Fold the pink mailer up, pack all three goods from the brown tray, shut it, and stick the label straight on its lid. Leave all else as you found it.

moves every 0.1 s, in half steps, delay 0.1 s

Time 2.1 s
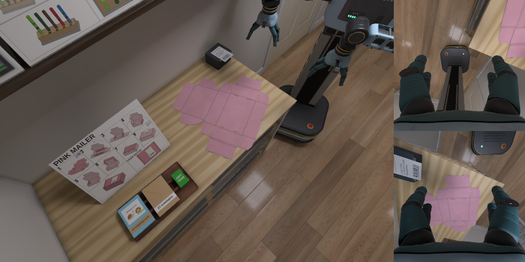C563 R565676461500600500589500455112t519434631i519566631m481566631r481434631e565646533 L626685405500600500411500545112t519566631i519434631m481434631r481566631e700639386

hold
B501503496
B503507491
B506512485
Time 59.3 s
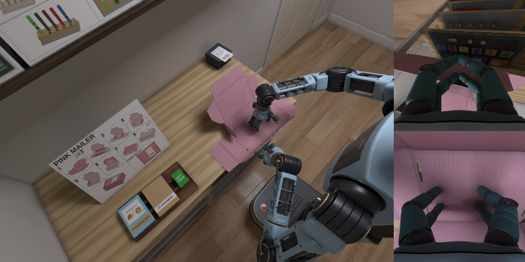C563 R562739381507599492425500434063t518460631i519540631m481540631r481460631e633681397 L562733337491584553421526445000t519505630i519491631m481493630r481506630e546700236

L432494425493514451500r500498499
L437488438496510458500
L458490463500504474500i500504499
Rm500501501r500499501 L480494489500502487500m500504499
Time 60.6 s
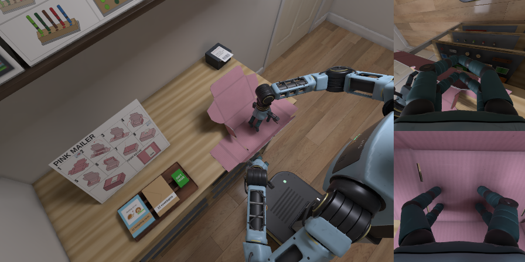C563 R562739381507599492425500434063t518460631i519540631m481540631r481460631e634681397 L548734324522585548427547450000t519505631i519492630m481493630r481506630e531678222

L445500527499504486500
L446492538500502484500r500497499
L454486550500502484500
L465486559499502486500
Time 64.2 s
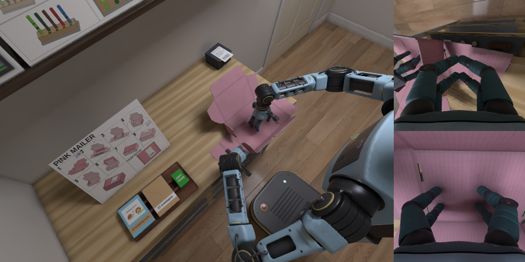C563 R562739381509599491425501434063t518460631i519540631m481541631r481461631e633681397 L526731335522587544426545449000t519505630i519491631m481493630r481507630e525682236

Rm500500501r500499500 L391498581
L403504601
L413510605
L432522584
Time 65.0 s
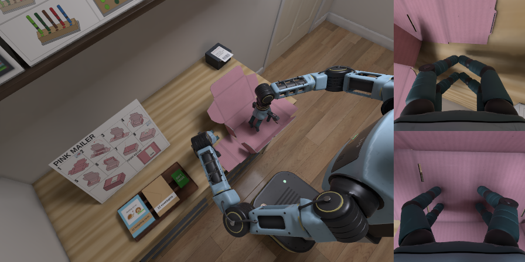C563 R562739381509599490425500433063t518460631i519540631m481540631r481460631e634681397 L497735357513589544423537448000t519505630i519491630m481493630r481507630e521686264

L519514479
L524504473
L525500472
Rm500499500 L519502479
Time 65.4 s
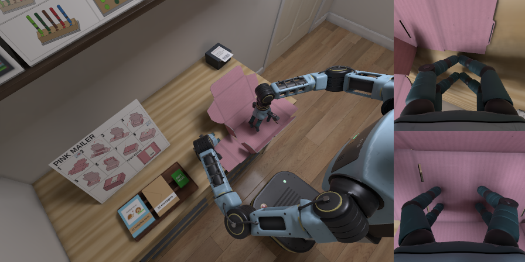C563 R562739381508599490425500433063t518460631i519540631m481540632r481460631e634681397 L499739356512589544423536448000t519505630i519491630m481493630r481507630e522687261

L512498489
L503486500t500493497i500511495m500511494r500489495
L500472503t500482489i500528482m500527481r500473481
L513456487t500486492i500522487m500521486r500479487
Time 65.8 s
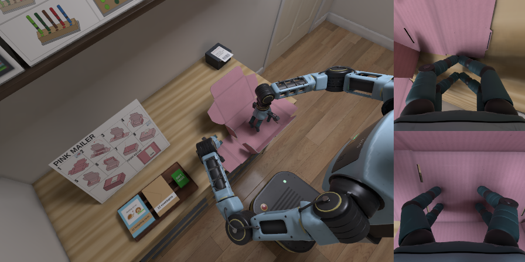C563 R563739381509599490426500433063t518460631i519540631m481540631r481459631e634681397 L501739353512589544423536448000t518504630i519491630m481493630r481506630e522687258

L528452471t500493496i500512494m500511494r500489494
Rr500501500 L528464471t500501500i500501499m500501499r500500499
R503508500 Li500500499m500501500r500501500
Lt500501500m500501500
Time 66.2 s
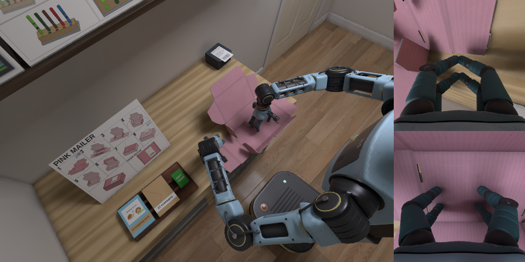C563 R563739381509599490426500433063t518460631i519540631m481540631r481459631e634681397 L503732350511589544423536448000t518504630i519492630m481494630r481506629e521685253

Lm500501499
Rr500501500 Lt500499500
Lt500502501i500497502m500497501r500504502
Li500498502
Lm500497501r500503501
L503498500t500500501i500501501m500499501r500500501
Lt500499500i500503500m500501500r500498500
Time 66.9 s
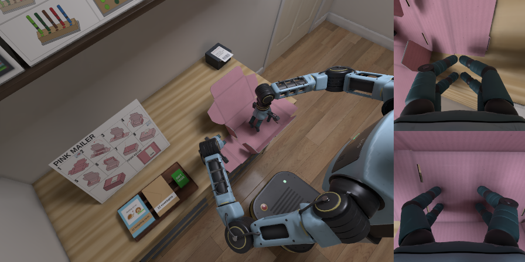C563 R563739381509599490426500433063t518460631i519540631m481540631r481460631e634681397 L504731349512589544423536448002t518507631i519489631m481490631r481510631e521685253

Li500504500
Rr500502500 Lt500498500i500504500m500497500r500497500
Lt500489494i500516491m500515492r500484491
Lt500478486i500532477m500532478r500468477
Lt500475482i500536470m500536472r500466472
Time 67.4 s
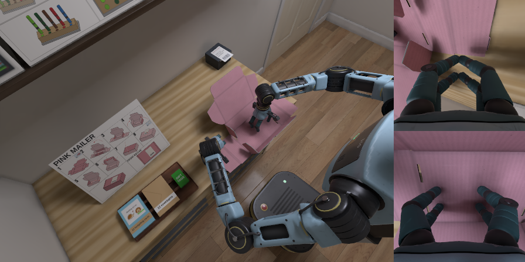C563 R563739381509599490426500433063t518460631i519540631m481540631r481460631e634681397 L504731349512589544423536448000t518505630i519494631m481493629r481504629e521685252

R503510500 L516502480501498493500t500481486i500530476m500529478r500472478
R503514500 L542508441506494479500t501501497i500508492m500507494r500495494
R503518500m500498501r500502501 L567514405509490466500t501526502i500479501m500479502r500524502
L581516383513488459500t500531503i500467503m500467503r500534503
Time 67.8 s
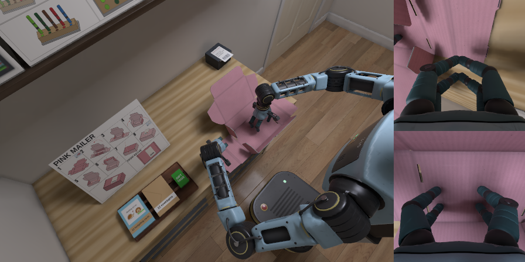C563 R563739381508599490426500433063t518460631i519540631m481541631r481460630e634681397 L508732344516587546426542447000t518506628i519494628m481494628r481505628e522685249

L587518380512490456500t500529502i500469503m500469503r500532503
L588518381512490456500t500515500i500481501m500481501r500519501e539440375
L583524387512490456500t500505500m500493500
Rr500503501 L571532396514488457500i500498500r500502500
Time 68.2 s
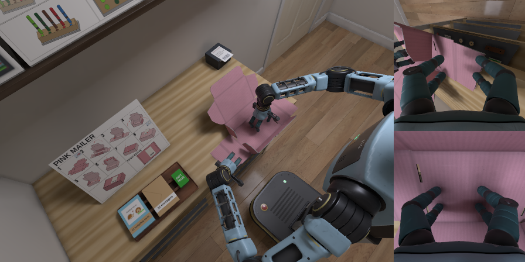C563 R563739380508599491426500433063t518460631i519540631m481540631r481459631e634681397 L522734324532578554442561446056t519537631i519464631m481464631r481536631e528678227

L548554415519488461500t500499500m500501500
L520584437523486465500i500501500r500503501
Rr500503501 L498606458527484470500t500499500r500501500
Rr500504501 L487616469528482471500t500499500
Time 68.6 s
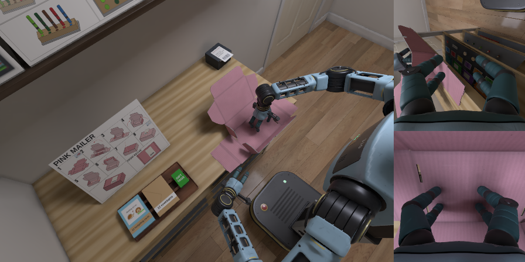C563 R563739380508599491426500433063t518460631i519540631m481540631r481459631e634681397 L530744311544563565461578451057t519536631i519464631m481464631r481536631e535673215

L484602485523484478500
L479574506515488484500t500499500i500501500m500501500r500499500
L475542528508494493500
L469522542
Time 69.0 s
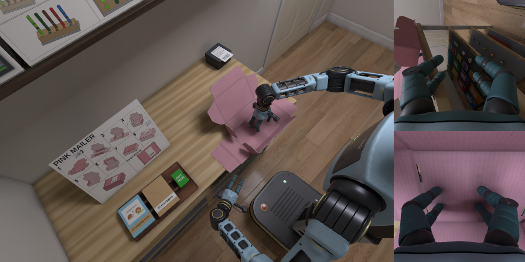C563 R563739380508599491426500433063t518460631i519540631m481540631r481459631e634681397 L527759309545547576476588460055t519536631i519464631m481464631r481536631e546689220

L474494538
L481460526499502502500
Rr500505501 L491430511497504500500e476466476
L498414506497508500500e474456466
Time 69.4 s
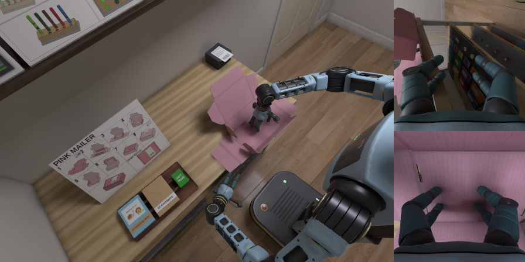C563 R563739380508599491426500433063t518460631i519540631m481540631r481459631e634681397 L522757314545547576476588460055t519535631i519465631m481465631r481535631e544693226

L504410508497510500500e471454469
L509410515499514502500e471456479
L514414524497518503500e468462489
L512418536497520507500e463468504
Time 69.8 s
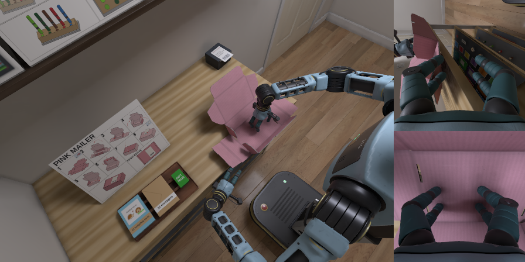C563 R563739380508599491426500433063t518460631i519540631m481540631r481459631e634681397 L523742315549548572473587460055t519535631i519465631m481466631r481535631e539685221

L515422548496522512500
Rm500499501r500506501 L517428555494522513500
L523434560492520517500
L528438564489518517500
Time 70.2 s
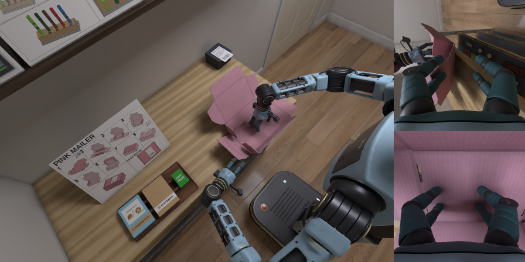C563 R563739381508599491426500433063t518460631i519540631m481540631r481460631e634681397 L526730322554554565462584461055t519535631i519465631m481466631r481535631e533680222

L536444567485516521500m500498500
L543452571481514526500
L550462569478510531500m500497500
L553470568475504534500
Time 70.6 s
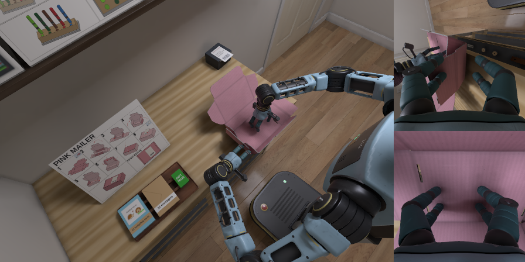C563 R563739381508599491426500433063t518460631i519540631m481540631r481460631e634681397 L532721333552566554448575458055t519535631i519465631m481466631r481535631e527680229

Rr500506500 L532470546477498535500m500497500
L497468513478496534500m500497500
L465462482479494529500m500496500
Rm500497501 L448460466479496529500
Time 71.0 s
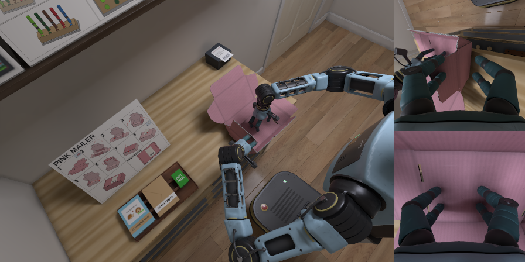C563 R562739381508599491425500434063t518460631i519540631m481541631r481461631e634681397 L536716338537582544435556450053t519535631i519466631m481466631r481535631e522681239

L452450474472494534500
Rm500496501 L470434496462494541500
Rr500504501 L502436535458492546500
L540460581462494541500m500499500e477504682
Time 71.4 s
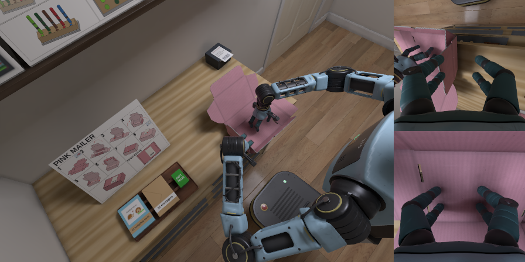C563 R562739381508599491425500434063t518460631i519540631m481541631r481461631e634681397 L528708335518594530427533440054t519535631i519465631m481463631r481535631e518676242

Rm500496501 L554486590472496531500m500501500e488496665
L542498565m500502500e496490607
Rm500495501r500504501 L521500528492500509500
Rr500503501 Lm500502500
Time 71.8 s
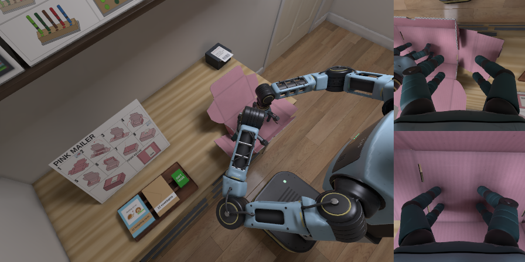C563 R563739381508599491425500434063t518460631i519540631m481542631r481461631e634681397 L535705347501599515425511435054t519535631i519465631m481463631r481535631e515676268

L503502500500500500500
Rm500494501
R507512498t500505500i500495500m500493500r500507500
R510480498m500495500r500505500
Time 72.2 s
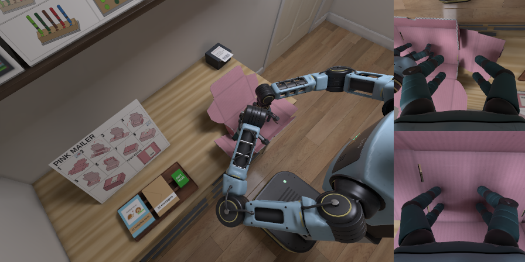C563 R562739381508599491425500434063t518460631i519540631m481541631r481461631e634681397 L535705347501599515425510435054t519535631i519465631m481465631r481535631e515675270

R518444499496498499500t500505500 L501502506
R541408520495502519500t500505500i500495500m500495500r500505500 L508510532496500505500
R569392545493508541500t500505500i500495500m500495500r500505500 L516520559492502509500e506484572
R588406576486510556500t500505500i500495500m500495500r500505500e689462552 L523530583490502512500e515480597
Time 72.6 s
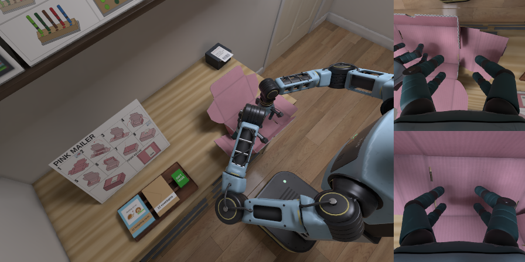C563 R566730382503599489425495434051t518467631i519534631m481536631r481466631e637679399 L535706349500599514425509435054t519535631i519465631m481465631r481535631e515676271

R595428595477508564500t500505500i500495500m500495500r500505500e710452533 L528540592489502514500
R592460615464504564500t500505500i500495500m500495500r500505500 L537556581
R585486628457502563500t500505500i500495500m500495500r500505500 L545572565
R565504640458504559500t500505500i500494500m500495500r500505500 L546586545
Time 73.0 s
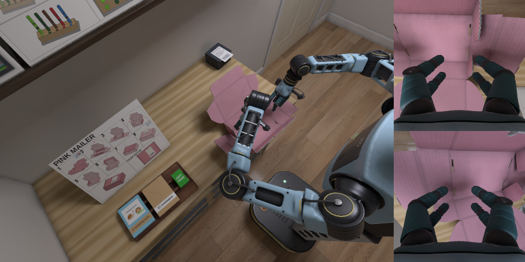C563 R580720398469592476430460441040t518473631i519529631m481531631r481472631e670673406 L540713364494600507424500435054t519535631i519465631m481465631r481535631e519674287

R540514645467510553500t500505500i500494500m500495500r500505500 L539594531
R500524646479518542500t500505500i500494500m500495500r500506500 L526600519
R473532635489524532500t500505500i500494500m500495500r500506500 L515600510
R467528594496520517500t500505500i500494500m500494500r500506500 L507586503
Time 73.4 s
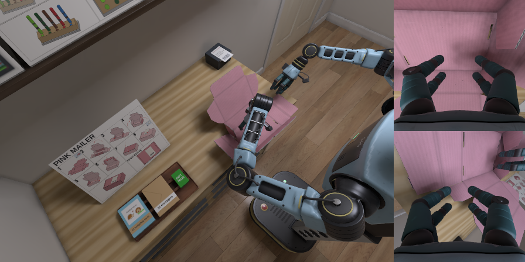C563 R585722421443573462443432454027t518479631i519522631m481525631r481478631e683670403 L546729369493600507424500435054t519535631i519465631m481465631r481535631e525679293

Rt500505500i500494500m500494500r500506500 L504568501
R491504514503506503500t500505500i500494500m500495500r500506500 L504548498
Rt500505500i500494500m500495500r500506500 L503534497
Rt500505500i500494500m500495500r500506500 L501522496
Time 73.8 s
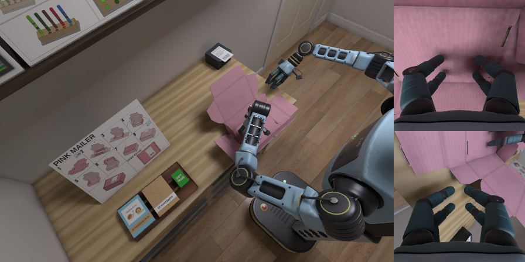C563 R581725431437569466444428459016t518484631i519516631m481520631r481483631e677675403 L547739370493599508424500435054t519535631i519465631m481465631r481535631e528683292

Rt500505500i500494500m500495500r500506500
Rt500505500i500494500m500495500r500506500
Rt500505500i500494500m500495500r500506500
Rt500505500i500495500m500495500r500506500
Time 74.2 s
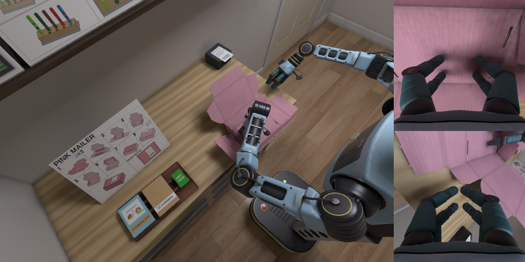C563 R582724430436569467444428459003t518490631i519510631m481514631r481490631e677675403 L547740370494599508424500435054t518535631i519465631m481465631r481535631e528683293

Rt500504500m500495500 Lt500499501i500499501
Rm500495500
Ri500497499m500494500
R496498499t500504498i500493497m500496498r500505498
Rt500505498i500492497m500495497r500506497
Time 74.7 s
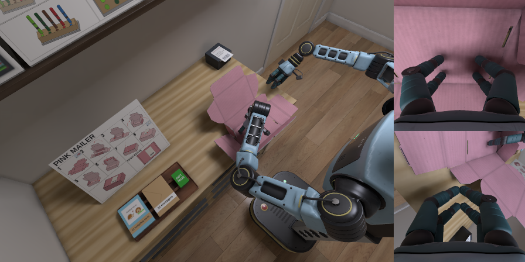C563 R582725430436569467444428459000t518494632i519507632m481508632r481495632e677675403 L547740370494600507424500435054t518535631i519465631m481465631r481535631e528683293

Ri500493497
R497500497i500492497m500495498r500506497
hold
Ri500493497m500495498 Lt500499501
Rt500504498
Rr500505498 Li500499502
hold
R494506501t500503498i500494497
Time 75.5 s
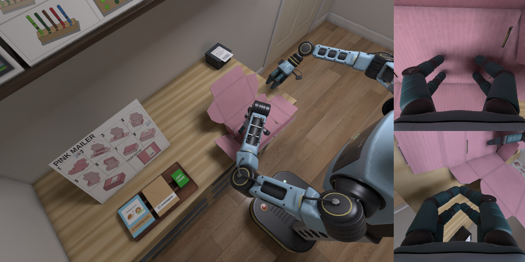C563 R581724430436569467444428459000t518494631i519506632m481508631r481496631e676675403 L547740370494600507424500435054t518535631i519465631m481465631r481535631e528683293

R475528515
R454552525m500496498r500504498
R439560518
R436556497i500495497
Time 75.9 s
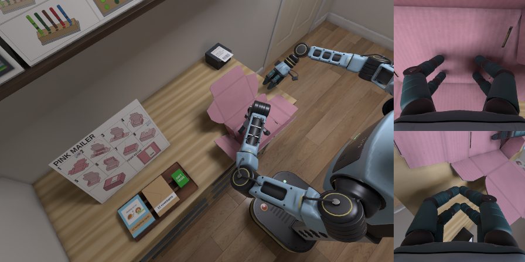C563 R577730433436569466444428459000t518494631i519506632m481508631r481496631e671677403 L547740370494600508424500435054t518535631i519465632m481465631r481535631e528683293

R437544470
R450534454t500503499
R486520453506498499500e516506493 Li500498500
R526506459510494500500e551494497
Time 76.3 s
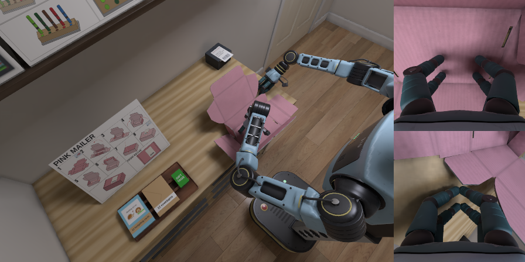C563 R567737429436569466444428459000t518494631i519506631m481508631r481496631e661682402 L547740370494600508424500435054t519535631i519465632m481465631r481535631e528683293

R548494459512492502500i500495498 Le507512495
R549486452512492502500t500502499
R538476443509492502500 Lt501499501
R523470436509490502500m500496498
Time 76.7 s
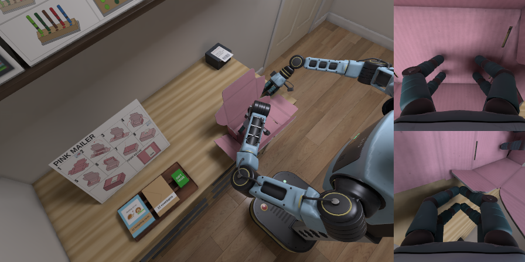C563 R574736422437571469446431452000t518494631i519507631m481508631r481496631e671680401 L547740370494600507424500435054t518535631i519465631m481465631r481535631e529683293

R511472432509490502500i500496498
R501476426509490502500
R492482424507490501500
R485486423508492496500
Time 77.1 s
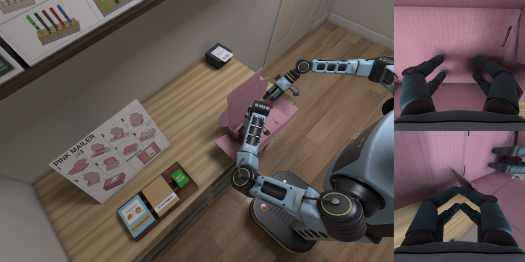C563 R576732411438572470449433445000t518494631i519506631m481509631r481496631e680677401 L547740370493600507424499435054t519535631i519465631m481465631r481535631e529683293

R476496424510496488500r500503498
R467504430510500478500 Li500499501
R455516441513504472500m500497498
R444524455514506467500m500498499 Lt500499500
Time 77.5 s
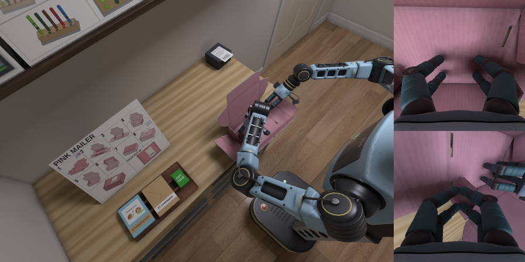C563 R572732399444579473445441441000t518494631i519507631m481507630r481495631e679677401 L547740370493600507424499435054t519535631i519465631m481465631r481535631e529683293

R436530474515506466500t500502499
R438530488514504467500
R455522495509502476500i500496498 L501518496502500501500t500500501
R484506500505502491500 Lt500500501
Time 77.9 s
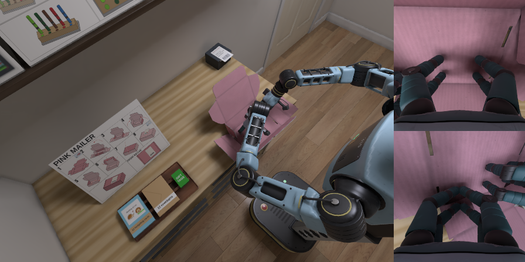C563 R564736395458588479435455439000t518494631i519507631m481508630r481495631e663682402 L547740370494600507424500435054t519535631i519465631m481465631r481535631e529683293

R528482507494500513500
R562466519488496534500
R576460543481492546500t500501499
R583464559482492547500
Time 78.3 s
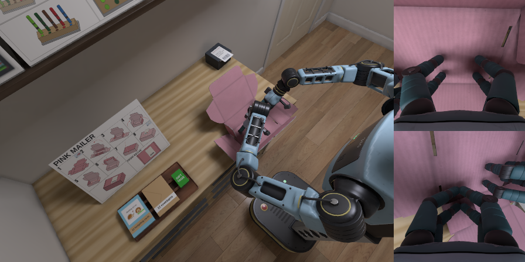C563 R567734396453585477438450440000t518494631i519507631m481508630r481495630e666681402 L547740370494600507424500435054t519535631i519465631m481465631r481535631e529683293

R603474550
R629482525499498514500t500502499
R650488490507502498500i500497498 Lt499500500
R654494465512502489500
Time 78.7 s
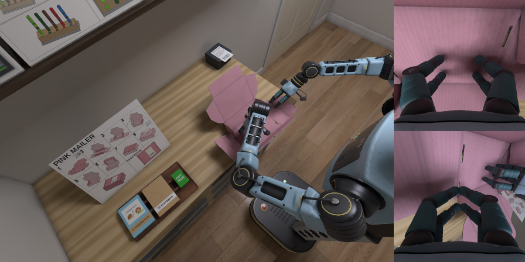C563 R585730403440575472449437441000t518493630i519506631m481508630r481495630e687672400 L547740370494600507424500435054t519535631i519465631m481465631r481535631e529683293

R643500441513504484500
R626506424512502482500
R605512408511502483500 Lt500499500i500498502
R582516399509502486500
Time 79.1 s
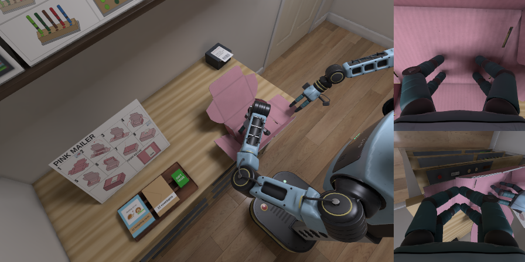C563 R608730394446582480443446438000t518493630i519507630m481508630r481495630e702649398 L547740370494600507424500435054t518535631i519465631m481465631r481535631e529684293

R543522399
R500526410501500496500
R459526439 Li500498501
R439522471
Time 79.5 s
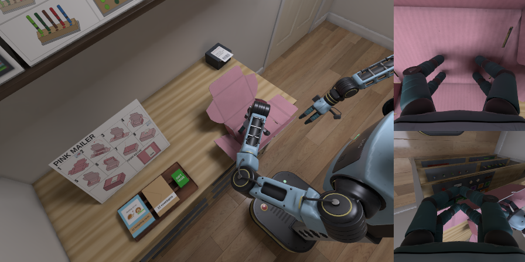C563 R615734378450585483440451437000t518493630i519507630m481508630r481495630e704641396 L547740370494600508424501435054t518535631i519465631m481465631r481535631e529684293

R442510512493498499500i500496499 Lt501499501
R456498539489498501500
R462488554486498501500
R459482551486498501500
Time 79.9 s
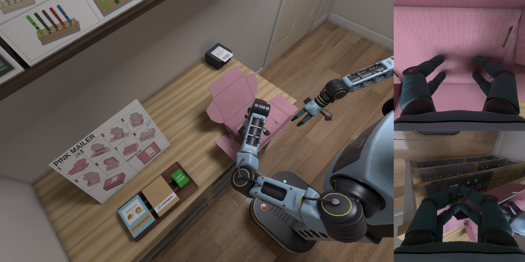C563 R607736379450584480440450438000t518493630i519507630m481508630r481495630e702655397 L547740370494600508424500435054t519535631i519465631m481465631r481535631e529684293

R449482544486498501500e473534511 Li500497501
R441482535487500503500e468542510
R434484521487500503500
R431488509489500501500
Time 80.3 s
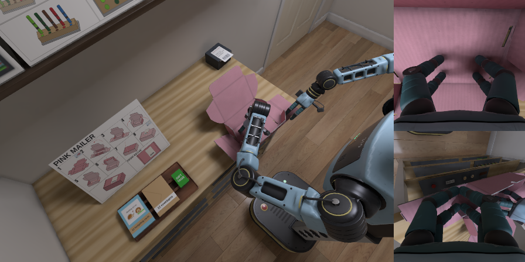C563 R598733387449581472441443442000t518493630i519506631m481508630r481495630e698660399 L547740370494600508424500435054t519535631i519465631m481465631r481535631e529683293

R429492502491500498500
R428498493495500493500
R430504487499500486500m500498499
R434510477502502478500 Lt500499500
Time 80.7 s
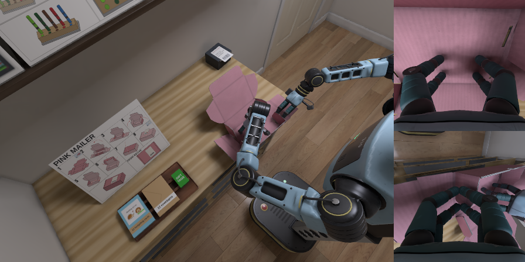C563 R588732388450580467441441445000t518493630i519506631m481508630r481495630e689670400 L547740370494600507424500436054t519535631i519465631m481465631r481535631e529683293

R444518465504502473500
R455522451507502472500
R472526442507500472500
R488524442507500475500
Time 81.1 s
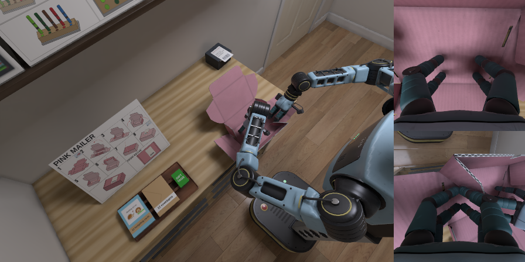C563 R578734383461587468433450445000t518493630i519506630m481509630r481495630e675679401 L547740370494600508424500435054t519535631i519465631m481465631r481535631e529683293

R497518459504500483500
R501506486502500494500i500497498 Lt500499501
R510486526497500513500
R517470555494500526500t500508497i500488494m500488495r500512494
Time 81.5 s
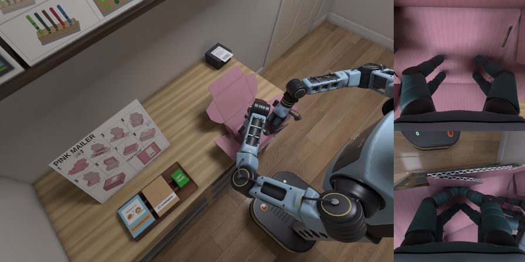C563 R577737376471591471428459444000t518493630i519506630m481509630r481495630e669683400 L547740370494600508424500435054t519535631i519465631m481465631r481535631e529683293

R516472554496500525500t500517491i500475485m500475486r500524485
R509482530t500525483i500464471m500464473r500535471
Rt500529479i500460464m500460466r500539464 Lt499500501
Rt500529479i500459462m500460464r500540462
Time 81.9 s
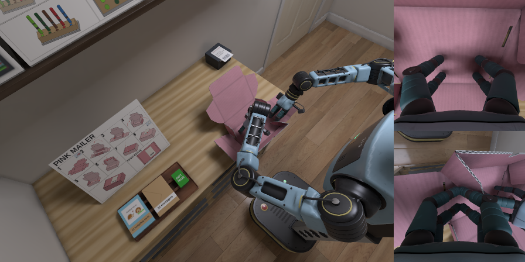C563 R579733383460586469434450445000t518495629i519505630m481507630r481497630e677679401 L547740370494600507424500435054t519535631i519465631m481465631r481535631e529683293

Rt500529479m500460464
R500500500i500458462
Rt500524484i500464471m500466473r500534471
R507498503500500503500t500518489i500471480m500473481r500527480
R534490515497500516500t500512493i500479487m500481488r500519487
